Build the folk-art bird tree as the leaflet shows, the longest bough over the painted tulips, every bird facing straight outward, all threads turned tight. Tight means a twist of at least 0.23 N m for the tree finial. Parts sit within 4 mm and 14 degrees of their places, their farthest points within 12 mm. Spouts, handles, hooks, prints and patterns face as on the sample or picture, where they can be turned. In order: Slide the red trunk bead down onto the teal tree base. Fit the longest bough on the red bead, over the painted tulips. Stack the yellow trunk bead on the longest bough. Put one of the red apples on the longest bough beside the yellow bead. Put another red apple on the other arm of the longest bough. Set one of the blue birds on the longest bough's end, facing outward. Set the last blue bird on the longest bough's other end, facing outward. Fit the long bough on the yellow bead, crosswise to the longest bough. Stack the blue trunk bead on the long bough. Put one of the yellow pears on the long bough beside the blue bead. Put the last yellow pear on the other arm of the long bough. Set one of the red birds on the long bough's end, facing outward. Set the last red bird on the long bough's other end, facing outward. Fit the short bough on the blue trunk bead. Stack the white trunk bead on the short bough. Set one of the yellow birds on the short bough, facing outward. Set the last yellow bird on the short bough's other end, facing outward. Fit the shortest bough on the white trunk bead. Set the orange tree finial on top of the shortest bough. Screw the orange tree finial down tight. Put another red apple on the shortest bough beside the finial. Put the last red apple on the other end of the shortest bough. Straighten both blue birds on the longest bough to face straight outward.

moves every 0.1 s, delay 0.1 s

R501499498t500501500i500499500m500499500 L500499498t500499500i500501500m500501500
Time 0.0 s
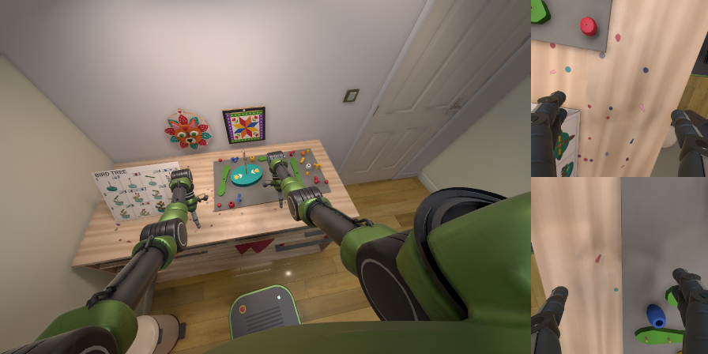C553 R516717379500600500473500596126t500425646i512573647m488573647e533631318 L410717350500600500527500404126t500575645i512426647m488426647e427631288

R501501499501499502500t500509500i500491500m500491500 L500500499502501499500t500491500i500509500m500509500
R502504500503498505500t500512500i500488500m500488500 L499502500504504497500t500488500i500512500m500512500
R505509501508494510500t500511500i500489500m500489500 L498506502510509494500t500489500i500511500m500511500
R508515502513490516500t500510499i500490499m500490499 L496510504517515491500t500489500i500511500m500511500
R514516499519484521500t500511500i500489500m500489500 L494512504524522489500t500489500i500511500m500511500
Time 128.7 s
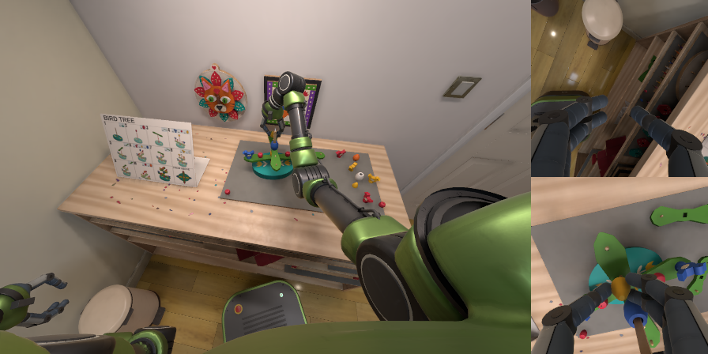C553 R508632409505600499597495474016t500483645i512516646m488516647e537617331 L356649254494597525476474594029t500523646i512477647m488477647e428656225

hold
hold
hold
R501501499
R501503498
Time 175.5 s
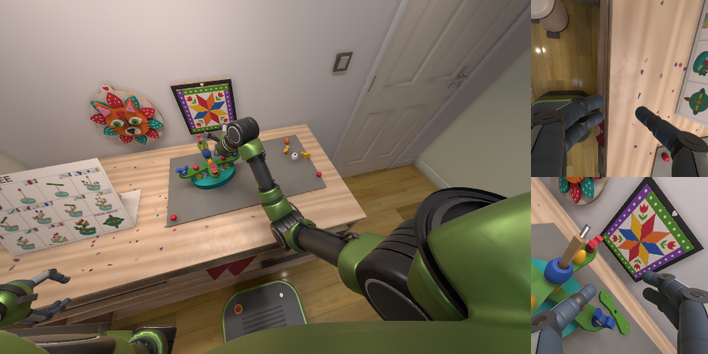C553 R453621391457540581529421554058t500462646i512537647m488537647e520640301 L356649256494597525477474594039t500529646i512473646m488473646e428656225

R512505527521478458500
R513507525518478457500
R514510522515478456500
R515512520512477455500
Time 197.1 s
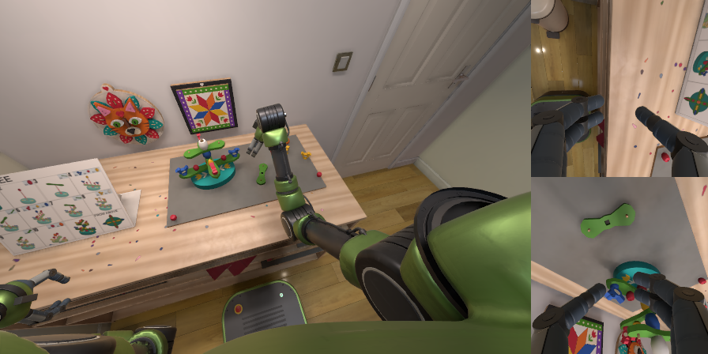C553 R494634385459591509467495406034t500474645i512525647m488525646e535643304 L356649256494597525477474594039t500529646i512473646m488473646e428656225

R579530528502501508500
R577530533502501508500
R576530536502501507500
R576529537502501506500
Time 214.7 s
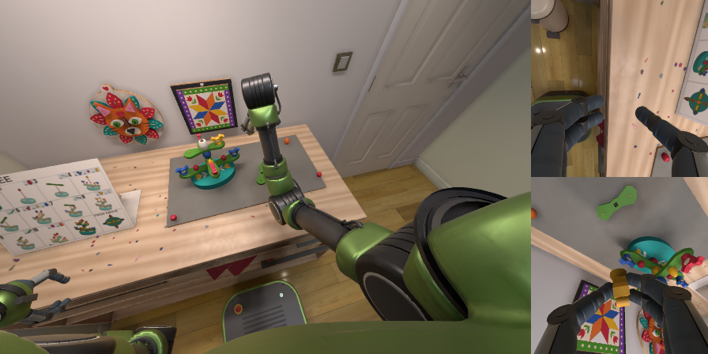C553 R477606383462591515469502405012t500487646i512515647m488516647e517627316 L356649256494597525477474594039t500529646i512473646m488473646e428656225

R426500471490449505500
R422501472490452508500
R420504475490456510500
R418509484492462511500
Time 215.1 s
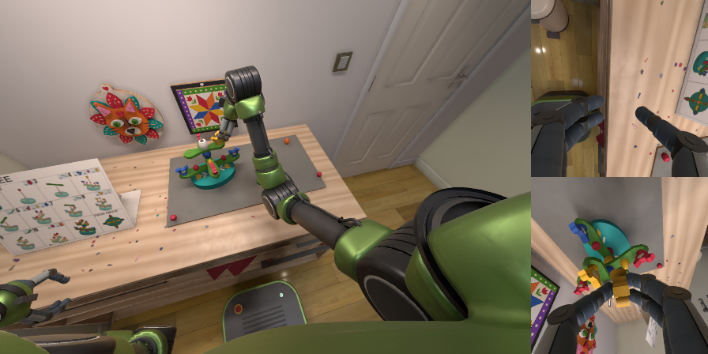C553 R451607374457588482523492403012t500487646i512515647m488516647e511621318 L356649256494597525477474594039t500529646i512473646m488473646e428656225

R419514494494469511500
R427519504496479510500
R440522510498487508500
R459521510
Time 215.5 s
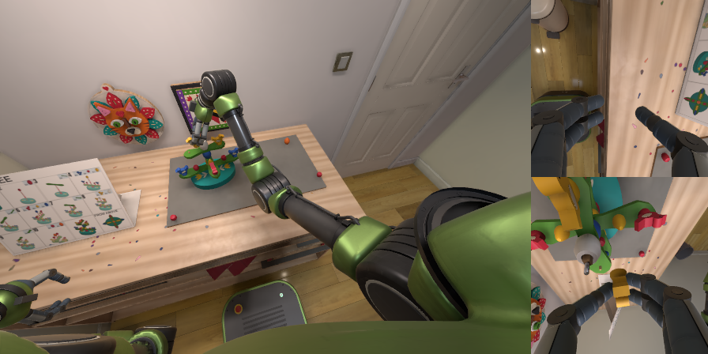C553 R430611373455583468546490412012t500487646i512515647m488516647e504614319 L356649256494597525477474594039t500529646i512473646m488473646e429656225

R475518508
R488513504
R495508502
R499504501
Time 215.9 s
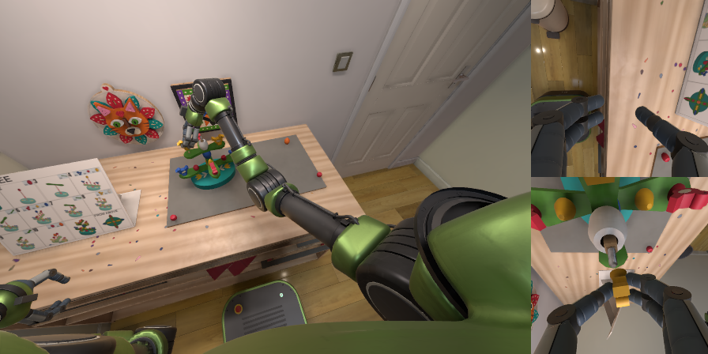C553 R423616375454582467548491413012t500487646i512515647m488516647e502612319 L356649256494597525477474594039t500529646i512473646m488473646e429656225

hold
hold
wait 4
R502499499
hold
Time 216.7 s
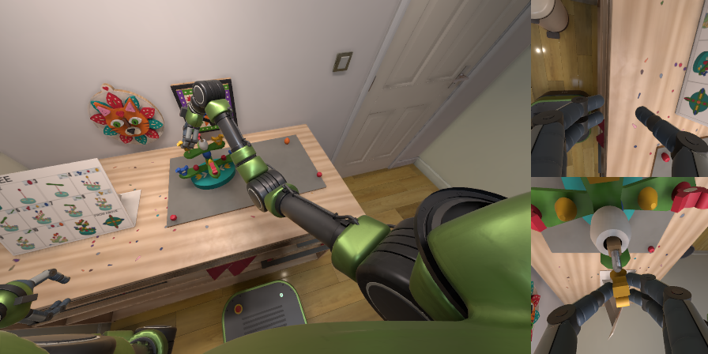C553 R423617376454582467547491412012t500487646i512515647m488516647e502612319 L356649256494597525477474594039t500529646i512473646m488473646e429656225

hold
R502502500500499501500
R502504500
R502507500
R502507500
R502508499
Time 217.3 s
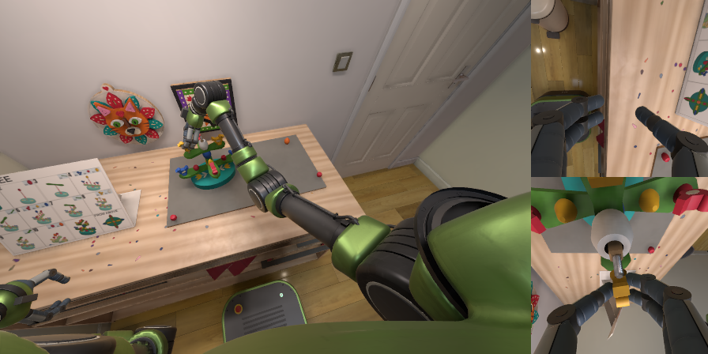C553 R423619376453582467548492413012t500487646i512515647m488516647e503613319 L356649256494597525477474594039t500529646i512473646m488473646e429656225

R502508499
R502508499
R501507499
R501506499
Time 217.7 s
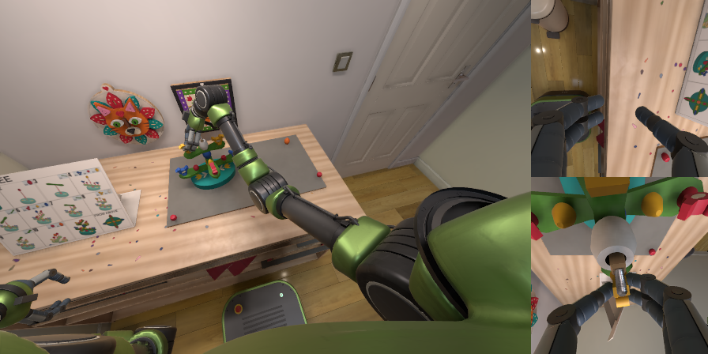C553 R423621376454582467548492413012t500487646i512515647m488516647e504615318 L356649256494597525477474594039t500529646i512473646m488473646e429656225

R501504499
hold
Rt500505498m500494498
hold
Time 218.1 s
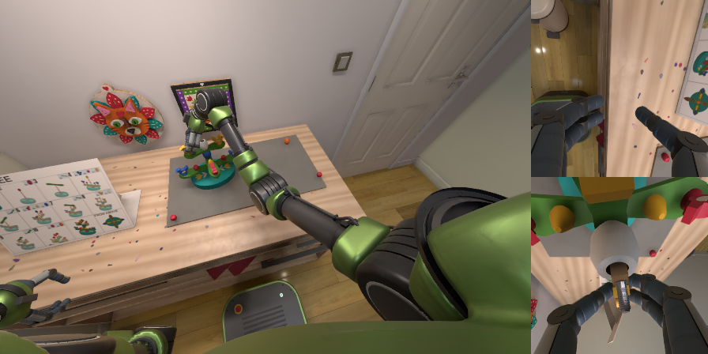C553 R423623376454582467548492413012t500487646i512515647m488516647e504615318 L356649256494597525477474594039t500529646i512473646m488473646e429656225

hold
Rt500503499i500497499m500497499
R502498499t500501500i500501500m500501500
Rt500499500i500502500m500502500
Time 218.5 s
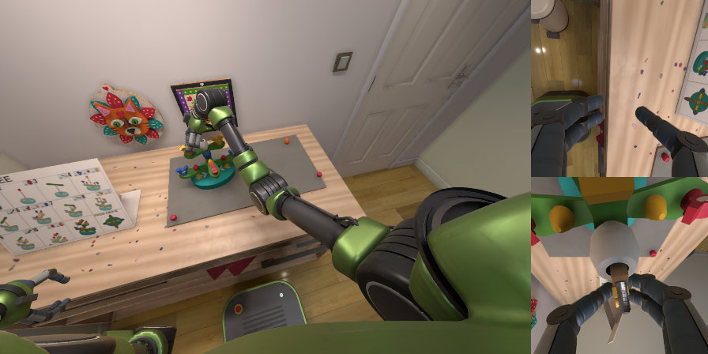C553 R423623376454582467548492413013t500486646i512516647m488516647e504615318 L356649256494597525477474594039t500529646i512473646m488473646e429656225

R501497499t500497500i500503500m500503500
R501494499t500496500i500504500m500504500
R501490499t500500499i500500499m500501500
R502481499t500492500i500507500m500507500
